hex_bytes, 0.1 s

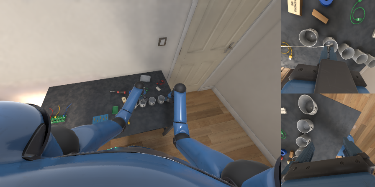R 259 727 396, 0 100 5, 67 3 -74, 94. L -1 789 488, 4 99 14, 89 -9 44, 10. Base. Camera 918, 0 82 57, 100 0 0

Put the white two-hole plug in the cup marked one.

8008008008008008000007D383783E8187E280CFFE800800800
